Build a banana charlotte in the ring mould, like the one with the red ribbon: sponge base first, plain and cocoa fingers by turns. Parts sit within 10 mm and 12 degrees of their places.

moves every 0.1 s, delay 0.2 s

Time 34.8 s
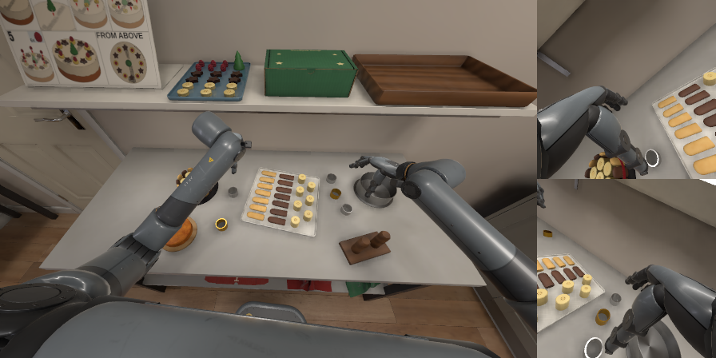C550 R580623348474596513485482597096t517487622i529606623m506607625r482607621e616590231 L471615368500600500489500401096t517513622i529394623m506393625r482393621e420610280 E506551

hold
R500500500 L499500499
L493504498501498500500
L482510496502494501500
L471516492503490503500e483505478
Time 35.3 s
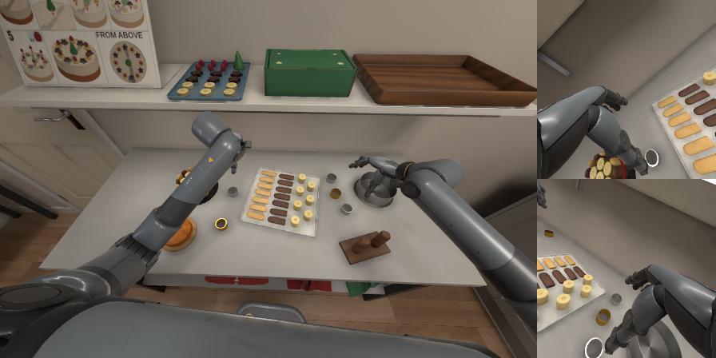C550 R580623348474596513485482597096t517487622i529606623m506607625r482607621e616590231 L468616368499600501491501400096t517513622i529394623m506393625r482393621e419610279 E506551

L460520486505487504500e476504468
L454522480507486505500e472504459
L452521475508486506500e471501453
L454518471509488507500e471497451
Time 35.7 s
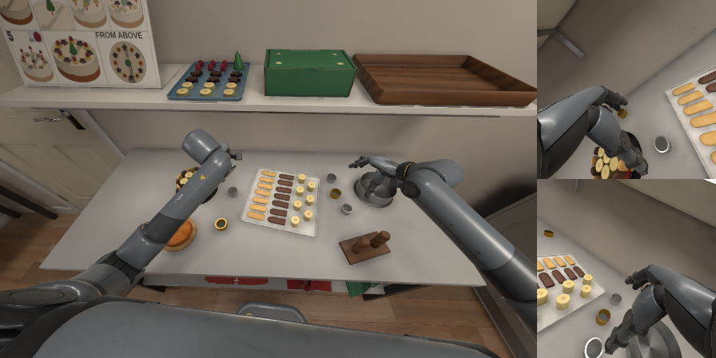C550 R580623348474596513485482597096t517487622i529606623m506607625r482607621e616590231 L453623363494599508508508401096t517513622i529394623m506393625r482393621e409612266 E506551

L459514468509490507500e472492450
L467510467508492506500e476488454
L474507470507495506500e480486460
L482504475505497505500e484487468
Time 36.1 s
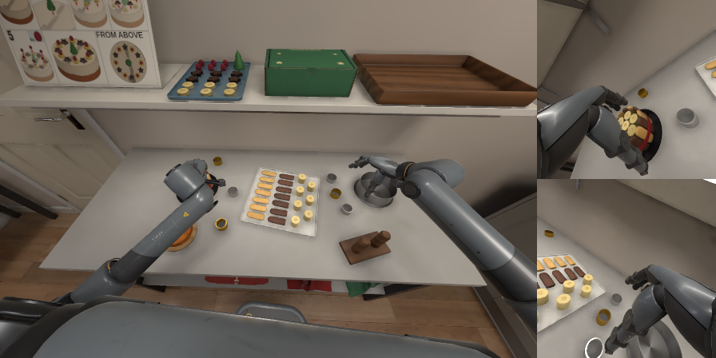C550 R580623349474596513485482597096t517487622i529606623m506607625r482607621e616590231 L433630348481596521522525406096t517513622i529394623m506393625r482393621e398609245 E506551

L489502481503499504500e489489478
L495501489502500502500e494493487
L498501496e498497495
Le499499500
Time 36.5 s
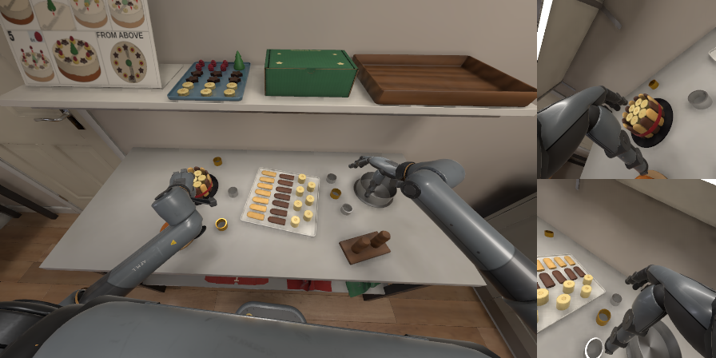C550 R580623349474596513485482597096t517487622i529606623m506607625r482607621e616590231 L429631342477594525522530407096t517513622i529394623m506393625r482393621e392604234 E506551

hold
hold
hold
B500500496
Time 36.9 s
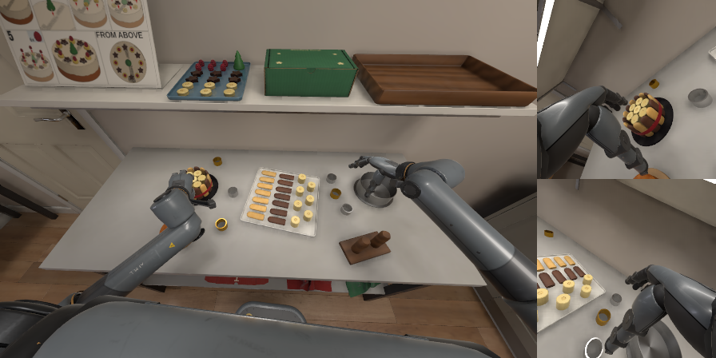C550 R580623348474596513485482597096t517487622i529606623m506607625r482607621e616590231 L429631341477594525522530407096t517513622i529394623m506393625r482393621e392604234 E506551

B500500488
B500500478
R501500499 B500500469
R502500499 B500500460
L501499500 B500500452
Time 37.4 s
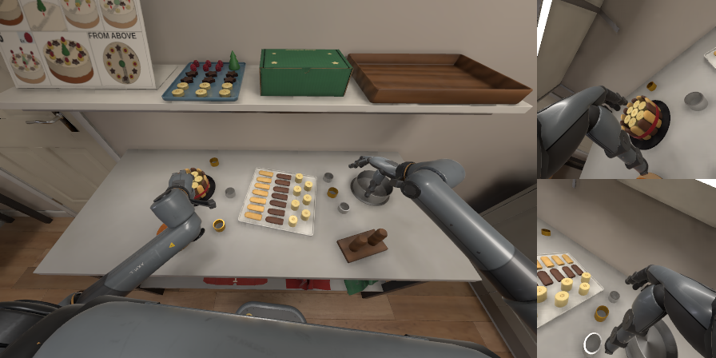C550 R580623348474596513485482597096t517487622i529606623m506607625r482607621e616590231 L429631341477594525522530407096t517513622i529394623m506393625r482393621e392604234 E506551

L501500500 B500500446
L501500500 B500500440
B500500434
R501500499 B500500428
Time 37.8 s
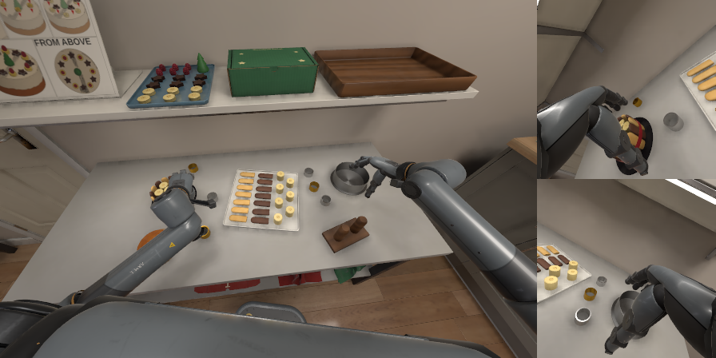C550 R580623348474596513485482597096t517487622i529606623m506607625r482607621e616590228 L429631341477594525522530407096t517513622i529394623m506393625r482393621e393604237 E506551

L501500500 B500500423
R501500499500501500500 B500500420
B500500419
B500500418
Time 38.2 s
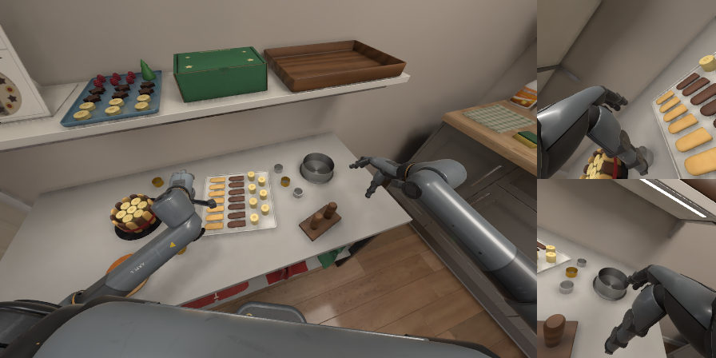C550 R581623348474596513485482597096t517487622i529606623m506607625r482607621e616590227 L429631342477594525522530407096t517513622i529394623m506393625r482393621e393604237 E506551

B500500417
B500500418
B500500421
B500500425
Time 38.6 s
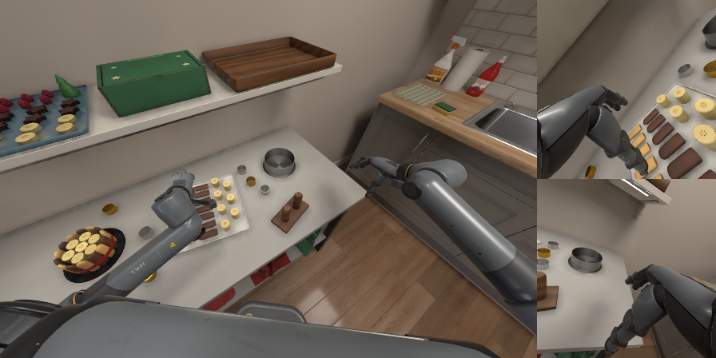C550 R581623348474596514486482597096t517487622i529606623m506607625r482607621e616590227 L429631342477594525522530407096t517513622i529394623m506393625r482393621e393604237 E506551

B500500429
B500500433
R499500500 B500500440
B500500446
